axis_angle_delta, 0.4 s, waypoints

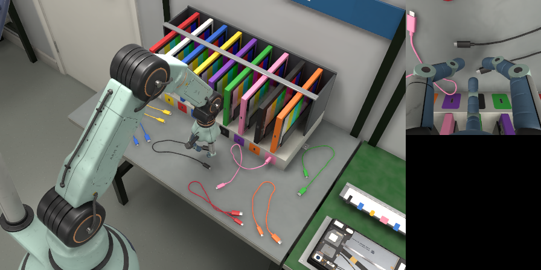R 474 -20 64, 1 0 -100, 49 87 0, 32, tips 0 -24 146, 21 12 147, -21 12 146. Base. Camera -185 -526 1205, 48 38 -79, 61 -79 -1

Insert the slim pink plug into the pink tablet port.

position: -2.0 -3.6 0.3; rotation: 0.02 0.00 -1.00 28.2; gripper: 3.2; thumb: 0.0 0.1 0.0; index: 0.0 0.0 0.0; middle: 0.0 0.0 0.0
base: 0.0 0.0 0.0
